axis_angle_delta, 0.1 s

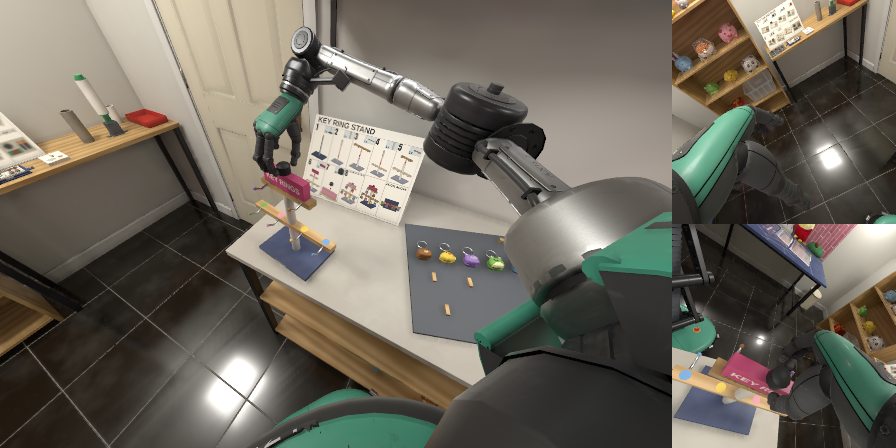R 551 -121 1109, -1 3 -100, -36 93 3, 41, tips 15 19 124, 24 74 125, 6 75 125, -10 40 66, -21 39 60. L 253 463 1276, 11 -17 -98, -82 -57 1, 96, tips 15 12 123, 21 -106 124, 4 -106 125, -13 -107 122, -28 -104 102. Base. Head -25 43. Camera 99 -34 1379, 63 -31 -71, -42 -91 2

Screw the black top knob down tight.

right position: -0.1 0.0 0.1; rotation: -0.05 0.03 1.00 8.5; gripper: 4.1; thumb: 0.0 0.0 0.0; index: 0.0 0.0 0.0; ring: 0.0 0.0 0.0; little: 0.0 0.0 0.0
left position: -0.1 0.0 0.0
base: 0.0 0.0 0.0
head: -0.1 -0.1
